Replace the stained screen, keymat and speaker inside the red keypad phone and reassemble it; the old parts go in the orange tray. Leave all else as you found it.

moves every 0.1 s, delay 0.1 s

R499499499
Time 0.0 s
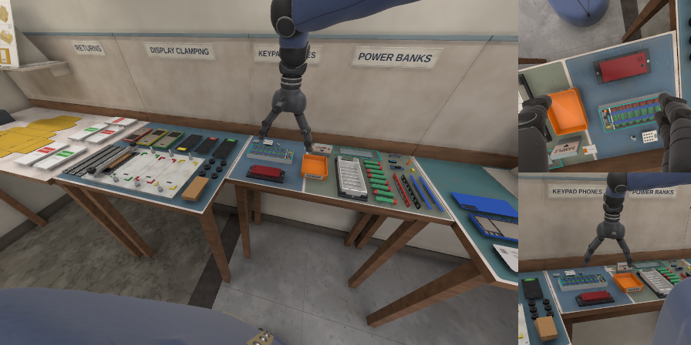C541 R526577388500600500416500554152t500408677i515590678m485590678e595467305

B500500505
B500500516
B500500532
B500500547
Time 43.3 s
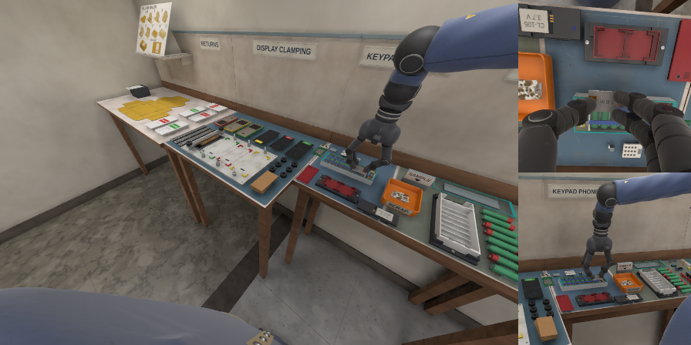C540 R594596375499600502423498564023t500476676i515522678m485522678e646484280

R453504490
R462507492
R475511494
R487511497
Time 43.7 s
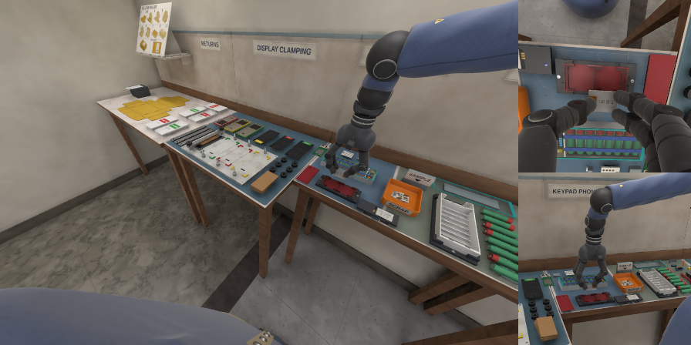C541 R576599371499600502423498564023t500476676i515522678m485522678e641484286

R494507499
hold
R499499500
hold
hold
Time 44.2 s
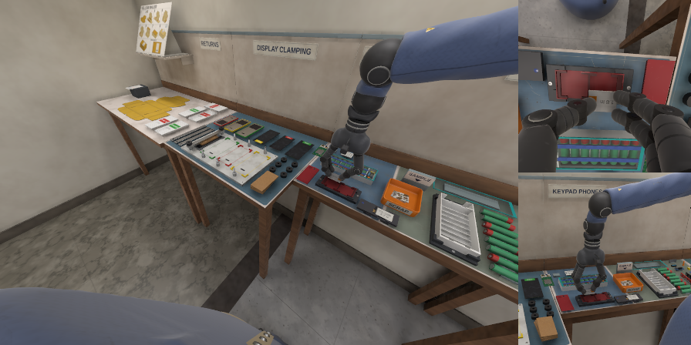C541 R574602371498600502423497564023t500476676i515522678m485522678e641486288

hold
R496501496
R494502493
R493503492
R493502493
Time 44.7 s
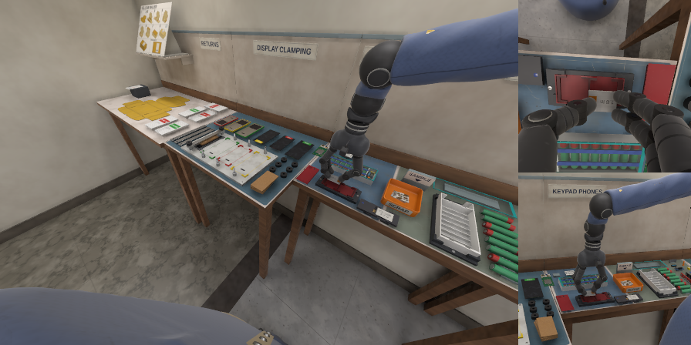C541 R573603369498600502423497564023t500476676i515522678m485522678e641486288

R494503494
R495502496
R497503498e500501501
R498503499
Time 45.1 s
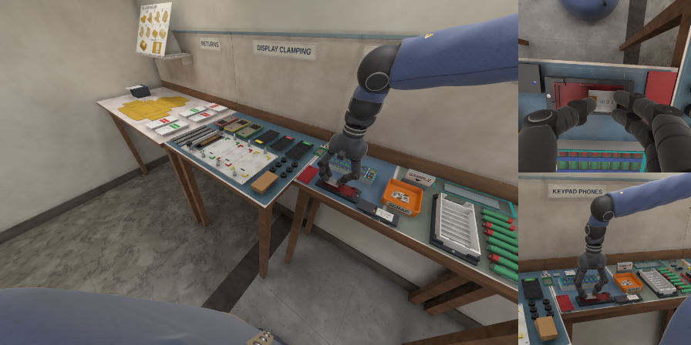C541 R571604367498600502423497564023t500476676i515522678m485522678e642487288

R499503499
R499502499
R499501500
hold
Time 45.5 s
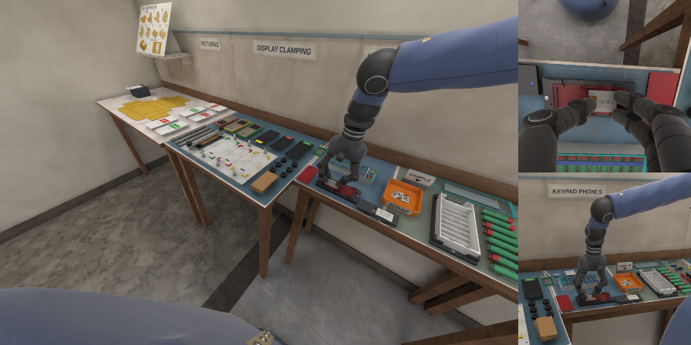C541 R571606367498600502423497564023t500476676i515522678m485522678e642487288

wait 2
Rt500509497i500493498m500492498
Rt500504498i500497498m500497498
Rt500499500i500502500m500502500
Rt500497500i500503500m500503500
Rt500496501i500503501m500503501
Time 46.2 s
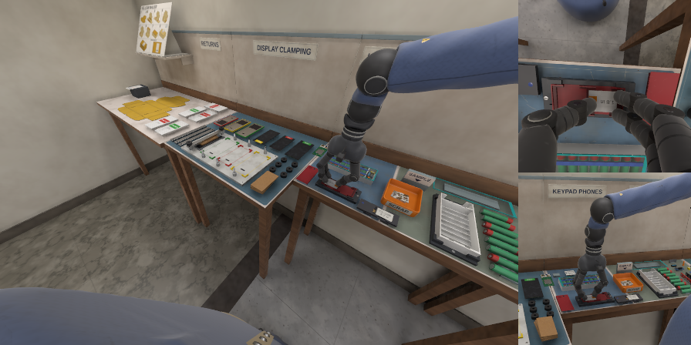C541 R571606367498600502423497564023t500477676i515523678m485522678e642488288

Rm500502500
Rt500496501i500501500
Rt500495501m500501500
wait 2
R500493501t500493502i500501500m500501500
R503487504
